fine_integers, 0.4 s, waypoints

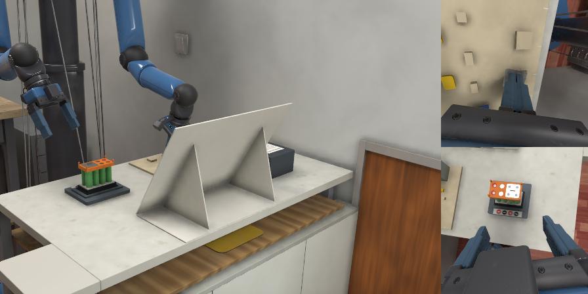R 512 -32 174, 39 37 -84, 68 -73 0, 94. L 360 316 28, -32 -14 -94, -89 -28 35, 0. Base. Camera 1901 -63 562, -90 32 -31, 33 94 4
51160,-3162,17401,-26303,-10375,-7725,9395,35970,31580,2808,22799,-16611,-2595,44,0,0,0

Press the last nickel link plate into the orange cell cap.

51147,-3163,17331,-26302,-10375,-7724,9395,39704,27101,6808,22854,-16522,-2645,4,19,-11,0
